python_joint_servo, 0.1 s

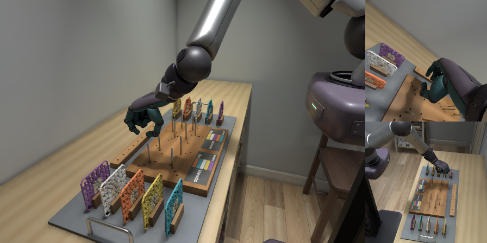R joints 17 55 44 114 51 -43 -59, 549 139 136, 10 0 -100, 100 0 10, 9, tips 18 30 109, 17 65 113, 6 43 77, -10 41 66, -22 39 59. Torso joints 805. Base. Camera 277 588 421, 30 -85 -43, -94 -34 0
arm.servo_j([0.296, 0.954, 0.764, 1.989, 0.884, -0.758, -1.031])
arm.gripper.move(0.009)
arm.move_thumb(0.018, 0.030, 0.109)
arm.move_index(0.017, 0.065, 0.113)
arm.move_middle(0.006, 0.043, 0.077)
arm.move_ring(-0.010, 0.041, 0.066)
arm.move_little(-0.022, 0.039, 0.059)
torso.move(0.805)
base.move(0.000, 0.000, 0.000)

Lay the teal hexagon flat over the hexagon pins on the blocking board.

arm.gripper.move(0.070)
arm.move_thumb(0.017, -0.004, 0.125)
arm.move_index(0.022, 0.100, 0.125)
arm.move_middle(0.005, 0.082, 0.122)
arm.move_ring(-0.010, 0.041, 0.065)
arm.move_little(-0.021, 0.039, 0.059)
